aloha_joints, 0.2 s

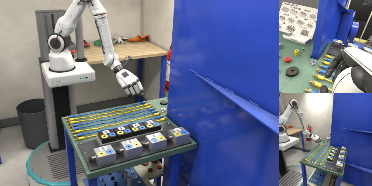R joints -55 27 140 49 -49 35, 420 396 63, 16 42 -89, 98 -1 18, 11, tips 24 43 155, 24 90 157, 9 62 106, -14 57 94, -31 56 85. Torso joints 590. Base. Camera 1834 -303 787, -82 40 -41, 43 90 2
[-0.957, 0.479, 2.440, 0.859, -0.857, 0.612, 0.08, 0.024, 0.043, 0.155, 0.024, 0.090, 0.157, 0.009, 0.062, 0.106, -0.014, 0.057, 0.094, -0.031, 0.056, 0.085, 0.590, 0.000, 0.000, 0.000]

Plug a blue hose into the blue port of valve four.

[-0.955, 0.547, 2.426, 0.823, -0.909, 0.685, 0.04, 0.024, 0.049, 0.155, 0.025, 0.085, 0.157, 0.009, 0.062, 0.106, -0.014, 0.057, 0.094, -0.030, 0.056, 0.084, 0.589, 0.000, 0.000, 0.000]
